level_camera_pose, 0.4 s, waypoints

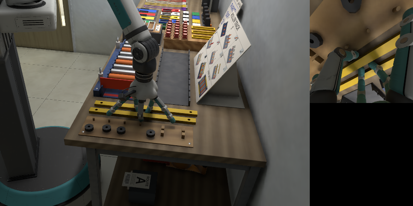R -10 610 817, 0 100 1, 10 -1 99, 35, tips 0 -24 146, 113 -37 129, 16 21 147, -15 21 147, -112 -36 130. Base. Camera 1425, 3 56 83, 100 -6 0
R497652454500600501510499599035t500500500i500500500m500500500r500500500l500500500 B500500500

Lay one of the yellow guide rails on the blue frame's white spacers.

R498653454500600500510500599029t500503501i501500499m497496500r503495500 B501501500
